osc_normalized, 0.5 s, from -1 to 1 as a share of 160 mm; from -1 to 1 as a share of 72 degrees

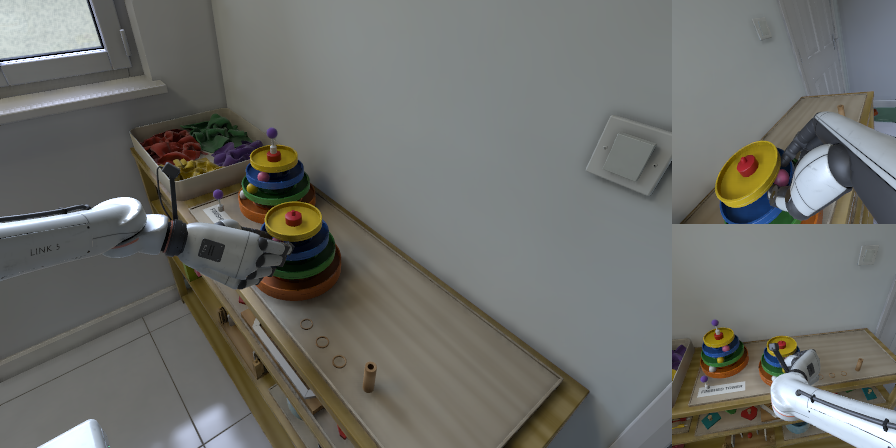R 609 156 130, 78 27 -56, 33 -95 0, 19, tips 22 38 177, 22 94 178, 9 62 106, -14 57 94, -30 55 85. Base. Camera 315 -412 663, 50 62 -61, 79 -61 2

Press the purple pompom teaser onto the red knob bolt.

[0.000, 0.000, 0.000, 0.000, 0.000, 0.000, 0.87, 0.001, 0.048, 0.000, 0.004, -0.047, 0.000, 0.000, 0.000, 0.000, 0.000, 0.000, 0.000, 0.000, 0.000, 0.000, 0.000, 0.000, 0.000]
